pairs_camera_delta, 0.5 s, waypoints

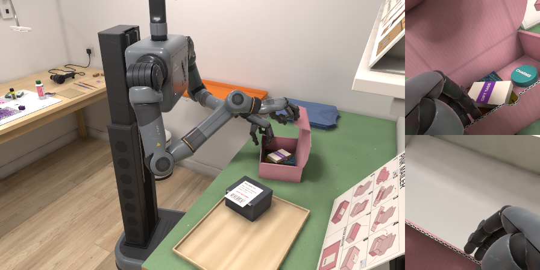R 325 -61 1141, 65 62 44, 75 -48 -44, 26, tips 17 26 123, 25 67 124, 6 69 125, -13 40 67. L 262 32 1342, 10 94 33, -97 1 25, 23, tips 17 -27 123, 25 -66 125, 6 -66 125, -13 -41 62. Base. Camera 741, 1 -87 -49

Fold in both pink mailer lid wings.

R: position x=-23 y=+48 z=-89 rotation rx=+21.0 ry=-7.4 rz=+13.5 grip=-1 thumb thumb_x=+0 thumb_y=-1 thumb_z=+0 index index_x=+0 index_y=+1 index_z=+0 middle middle_x=+0 middle_y=-2 middle_z=+0 ring ring_x=+0 ring_y=+0 ring_z=-1 | L: position x=+15 y=-93 z=+16 rotation rx=-7.4 ry=-0.8 rz=+2.7 grip=+5 thumb thumb_x=+0 thumb_y=+2 thumb_z=+0 index index_x=+0 index_y=-3 index_z=+0 middle middle_x=+0 middle_y=-2 middle_z=+0 ring ring_x=+0 ring_y=+0 ring_z=+4 | base forward=+0 left=+0 turn_left=+0.0
